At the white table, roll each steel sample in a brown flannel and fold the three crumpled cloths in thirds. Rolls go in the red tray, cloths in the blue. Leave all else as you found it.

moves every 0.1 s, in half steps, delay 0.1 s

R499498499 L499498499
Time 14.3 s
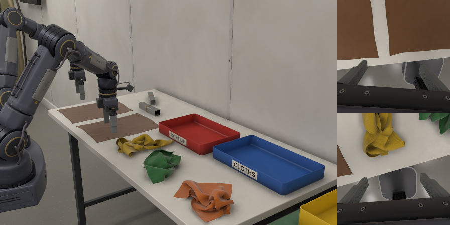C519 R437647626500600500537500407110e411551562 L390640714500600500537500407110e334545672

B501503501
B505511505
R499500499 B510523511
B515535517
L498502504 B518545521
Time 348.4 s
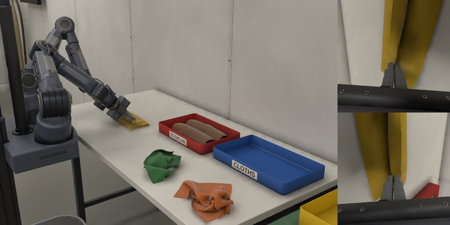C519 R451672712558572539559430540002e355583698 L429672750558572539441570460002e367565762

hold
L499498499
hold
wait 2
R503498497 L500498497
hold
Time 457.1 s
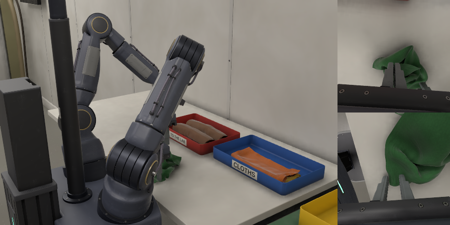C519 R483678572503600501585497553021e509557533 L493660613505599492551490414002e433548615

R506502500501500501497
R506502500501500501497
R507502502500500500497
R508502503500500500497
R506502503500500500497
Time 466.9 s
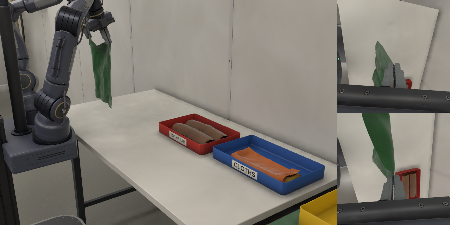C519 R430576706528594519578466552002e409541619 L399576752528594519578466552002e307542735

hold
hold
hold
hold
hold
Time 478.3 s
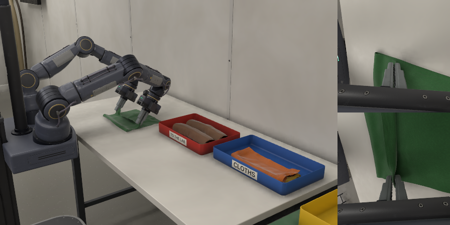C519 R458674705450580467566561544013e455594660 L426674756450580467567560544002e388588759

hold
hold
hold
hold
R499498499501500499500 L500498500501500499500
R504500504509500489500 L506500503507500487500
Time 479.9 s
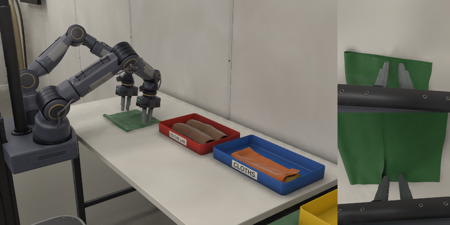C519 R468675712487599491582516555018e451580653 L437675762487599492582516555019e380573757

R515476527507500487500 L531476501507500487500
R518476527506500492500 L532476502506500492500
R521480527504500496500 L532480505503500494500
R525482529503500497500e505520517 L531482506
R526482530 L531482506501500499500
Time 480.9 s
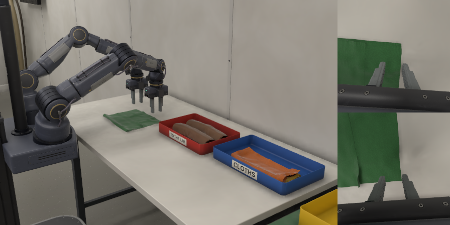C519 R480666727498600498583503555034e449583660 L453666765497600499583503555035e384575753

hold
R499502499 L500500500
R499516499 L499514501
R499530499 L497530503
R499534499 L498536504
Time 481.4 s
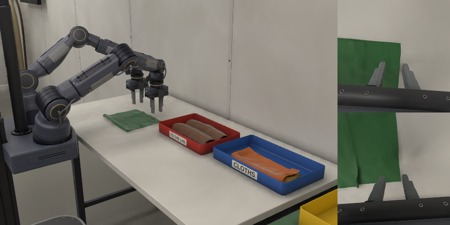C519 R480667727498600498583503555034e450583661 L453667765498600499583502555035e384575753

R499532499 L498532504
R499526499 L497526503e507520513
R499522499 L496524501
R497520500 L499518501
R497516500 L499514499
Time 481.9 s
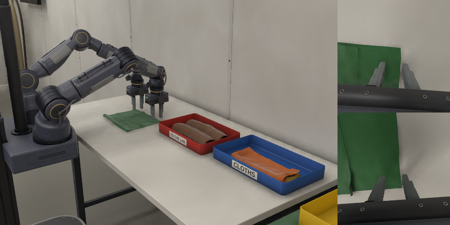C519 R480675727498600498583503555034e451587662 L453675766498600499583502555035e386579755

R499510499 L499510499
R499506499 L499508499
R499504499
hold
L497500500
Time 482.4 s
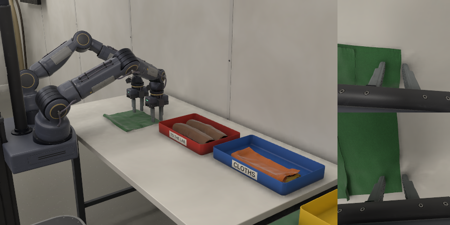C519 R480678727498600498583503555035e451588662 L453678766498600499583502555035e387581755

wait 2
R499500499501500499497 L499500499500500500496
hold
R499502499
R499502499500500500497
L500502500
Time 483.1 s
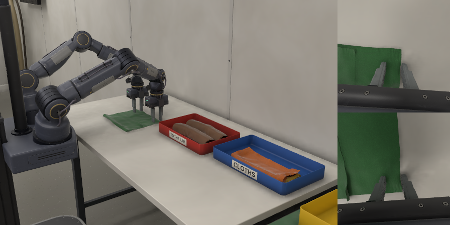C519 R480678727498600499583502555029e451588662 L453678766497600499583503555031e387581755

hold
L499502499500500500497
L499502499500500500496
R499502499500500500497 L499502499500500500497
R497502497 L497502500
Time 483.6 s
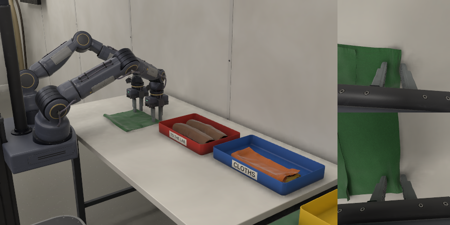C519 R480678727498600498583503555026e451588662 L453678766497600499583503555025e387581755

R494502497500500500497 L494502497501500499496
R493502496 L493502496
R493502496500500500497 L493502496500500500496
R493502496 L493502496
R496502496501500499497 L493502496500500500495
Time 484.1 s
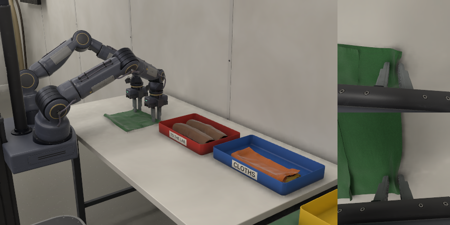C519 R479678726498600498583503555019e451588662 L453678765498600499583502555017e387580755

R494502494 L492502494
R493502496500500500497 L493502496500500500497
R490502493 L492502494
R489502494500500500497 L489502494500500500497
R490502493 L487502493
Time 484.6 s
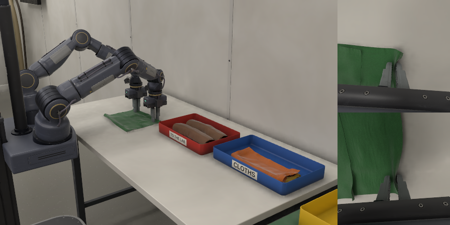C519 R478678725498600499583503555010e451586661 L451678765498600499583502555003e386579755

R493502496500500500497 L492502494500500500497
hold
R499502499500500500497
L497502497500500500504
hold
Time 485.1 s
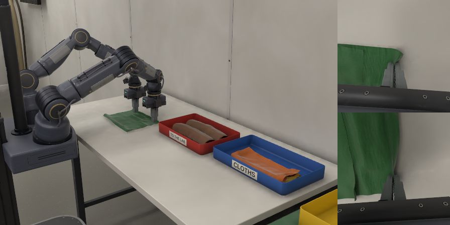C519 R477678725498600499583502555002e451585660 L450678764498600499583502555002e385578755

hold
hold
R497502497500500500507
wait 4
R499488499501498499500 L499488499
R499474499 L499474499501498499500
R499464501503498497500 L499462499503498497500
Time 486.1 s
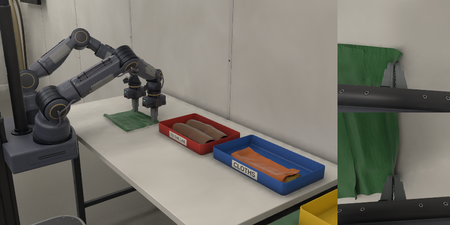C519 R477677725498600499583502556002e451585660 L450677764498600499583502555002e385577755

R497462500502498496500 L497462497503498497500
R493462496503500494500 L493464496502500496500
R486462491506500492500 L489462494503500494500
R479466487507502490500 L483464488504502493500
R476468484506502492500 L481468485504502493500
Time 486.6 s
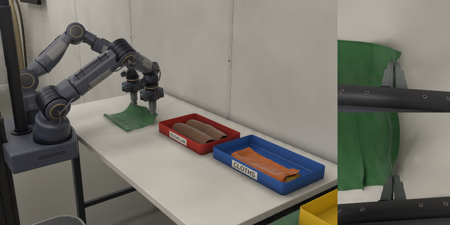C519 R475667724504600503583496556002e448577656 L449667763502600502583497556002e380570753

R476474484506502492500 L478476485504502493500
R476480484506502492500 L479482487504502493500
R476484484506502492500 L479484487504502493500
R476488484506502492500e486476480 L479486487503502494500
R476490484504502490500e486478480 L478490485503502494500
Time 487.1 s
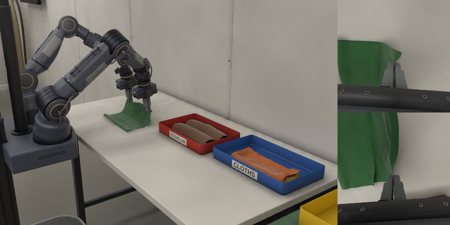C519 R469662720511599508583486554002e443567649 L444662760509599505583490554002e373562750

R475492482506502489500 L478492485504502493500
R473496484507502490500 L476496484504502493500
R472498482506502492500 L476498484506502494500
R472500482506502492500 L475500482506502494500
R471500481504502490500 L475500482504502493500
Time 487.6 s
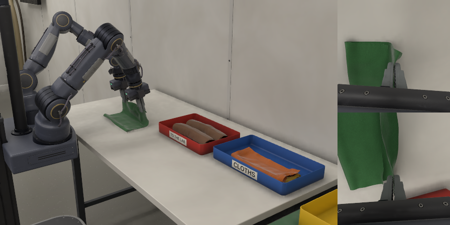C519 R463661716520597513582476551002e438560645 L438661756514599509584483552002e368556748

R472502480504502490500 L476502484504502493500
R472502482507502490500 L476502487504502493500
R475506482506502492500 L478506485503502494500
R475510482504502493500 L478508485503502494500
R476512484503502492500 L479514487503502494500e494494497
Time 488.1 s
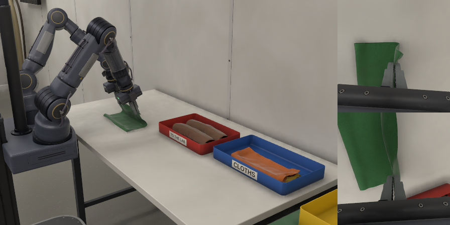C519 R456662711529594517581467548002e432554643 L432662752520597512583477550002e363552744

R476516484503502492500 L479516487503502494500
R476518487504502493500 L482518487503502494500
R479520487504502493500 L483518488503502494500
R482520487504502493500 L485520490502502496500
R485520490503502494500 L486518491502502496500
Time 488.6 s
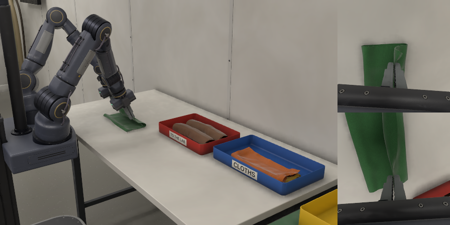C519 R451667707535591520579459545002e427552647 L427667749525596514583471548002e363550742

R486520491503502494500 L486520491503502497500
R486520491503502494500 L489520491503502497500
R487520490503500494500 L490520493503500497500
R490518493 L492520494502500496500
R493512496501500499500 L493512496
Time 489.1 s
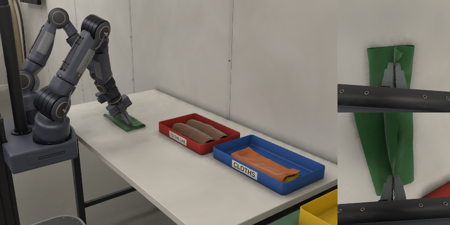C519 R448672705540589522578455544002e425552652 L425672747527595516583468546002e366550737

hold
L499498499
hold
R500498500501500499516 L499500499500500500516
L499498499
R499498499
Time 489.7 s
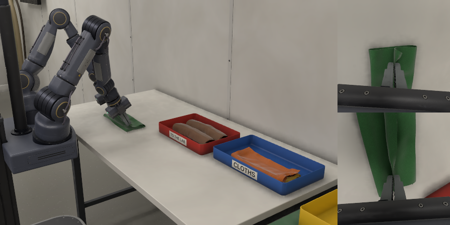C519 R447674705540589523578454543002e426553653 L424674747528595516583468546002e368551735

hold
R497498497499500501500 L497498500
R492500494496500510500 L492500497498500507500
R486502491493500518500 L486502491495500513500
R483504488490500524500 L482504487493500515500
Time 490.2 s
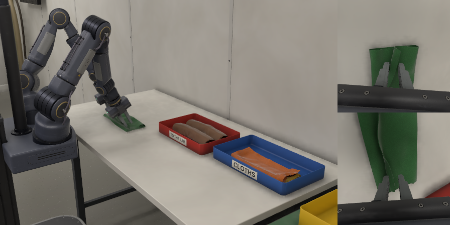C519 R446674704538590522579457544018e426553653 L424674746526595516583469546018e367551736

R478506485488500525500 L478504485493500518500
R478504485488500522500 L478504485493500515500
R479502487488500520500 L481502485491500514500
R479502487488500520500 L479502487491500514500
R480500488488498520500 L482500487491500514500
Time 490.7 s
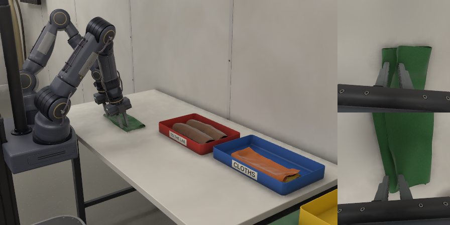C519 R442675701519597512586478547018e431555647 L419675743513599509586485548018e366553743

R485494490490500515500 L483494488493500510500
R485488490493500513500 L485488490496500507500e487502515
R487482493493500510500 L487480493497500506500e483498514
R490476493493502510521 L492476494497502506521e483496511
R499470496496514507500 L497470500496514504500e481494509
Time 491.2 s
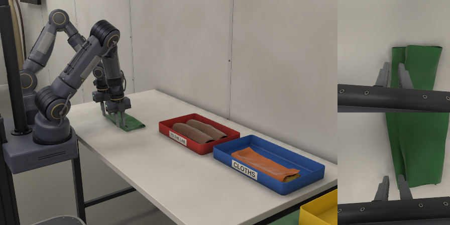C519 R438673699506600504587493548018e435557643 L415673741504600503587495548018e364553747

R506468497498526504500 L501468504497526503500e480496511
R513466496498532504500 L504466510500532503500e480498514
R517466498500532503500 L505466514500532503500
R520470498499532501500 L507472516498532504500
R518480499499534501500 L508480514497534503500
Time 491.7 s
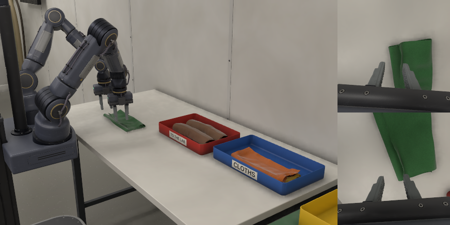C519 R440665698501600501596499529039e434555639 L416665742501600501596498529039e358552750

R516490502499536501500 L508490511499536501500
R514496503500536500500 L507496510500536500500
R514498503500538500500 L507498507501538499500
R513500502500538500500 L505500509500538500500
R511500503500538500500 L505500509500538500500
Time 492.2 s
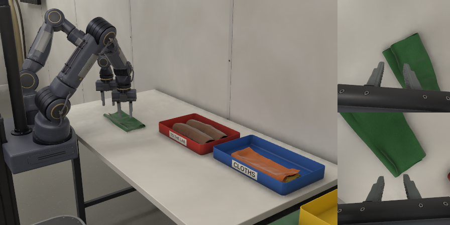C519 R445662699500600500600500497039e432554639 L418662746500600500600500497039e357554753

R513500502500540500500 L505500509500540500500
R514498503500540500500 L507498507500538500500
R513498505501538499500 L507498507500538500500
R511498503501538499500 L505498509500538500500
R511498503500538500500 L506498506500538500500
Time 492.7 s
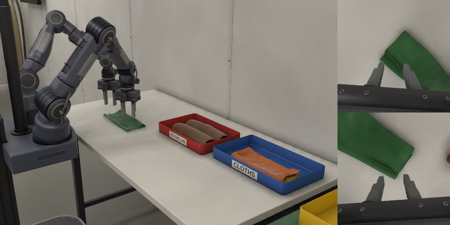C519 R448662700500600500593500462039e432554641 L420662748500600500593500462039e358556756

R511498503500538500500 L506498506501540499500
R511500503500538500500 L506500506501538499500
R511500503500540500500 L506500506500538500500
R511498506500538500500 L506498506500538500500e501514518
R511498506500538500500 L504498504500540500500
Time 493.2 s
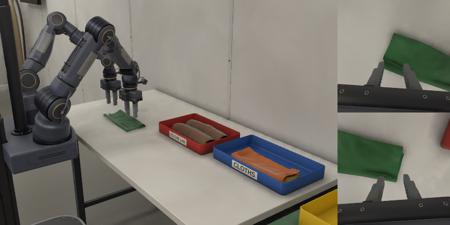C519 R452662701500600500574500433039e431554644 L422662750500600500574500433039e358558759

R508498506500536500500 L503498503500536500500
R506500503500522500500 L503500500500522500500
hold
hold
hold
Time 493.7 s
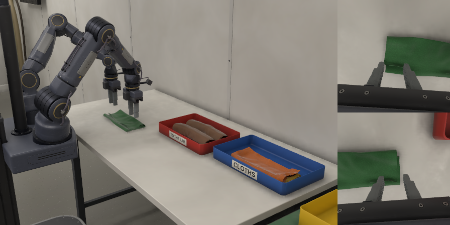C519 R454662702500600500556500417039e430554646 L423662751500600500555500417039e358560762

R500520497503500500500 L497520503499500499500
R501542499504500502500 L498542507497500497500
R501550499503500503500 L500550508496500498500
R500544500504500502500 L500544506494500497500
R499534499506500503500 L500536503496500496500
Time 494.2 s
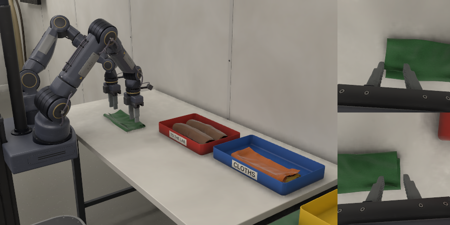C519 R454669702499600502556502417039e433557648 L423669752501600498555498417039e360563764

R497528500 L499530501496500496500
R499522499 L499522499
R499520499 L499518499
R499516499 L499512499
R499508499 L500508500
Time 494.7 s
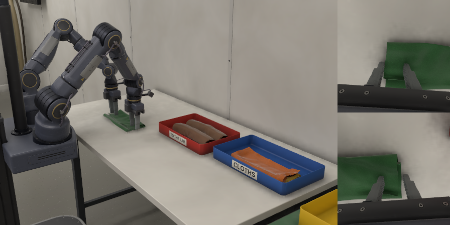C519 R454677702497600504555505417039e436560651 L423677753503600495555494417039e362567766

R500504500503500500500 L499504499
hold
R499502499500500500500
hold
R499502499500500500497 L499504499500500500497
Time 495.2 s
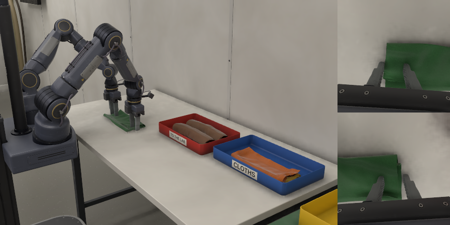C519 R454678702497600505555506417039e437561651 L423678753503600495555494417039e363568766

hold
hold
hold
R497502500500500500497 L499502499500500500497
hold
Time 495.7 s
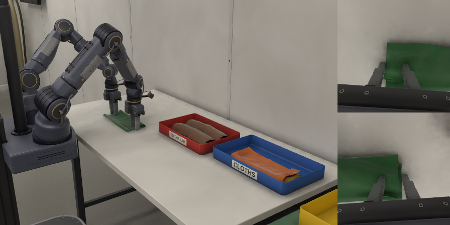C519 R454678702497600505555506417034e437561651 L423678753503600496555495417034e363568766

R499502499500500500497 L499502499499498499497
R497502500 L500502497
R496502501500500500497 L500502494499500499497
R497502503 L502502493
R496502504501500501497 L502502493497500500497
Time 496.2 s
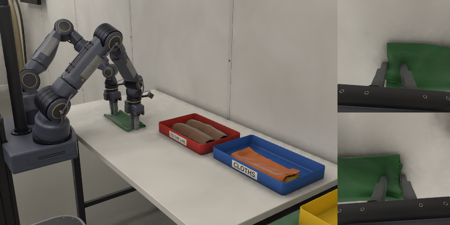C519 R454678703497600505556506417028e437561651 L423678752504600495555494417028e363568766

L502502493
R494502503501500501497 L502502493499500499497
R494502503501500501500 L502502493497500497500
R494502503501500501497 L502502493497500497497
R494502503503500503500 L502502493497500497500
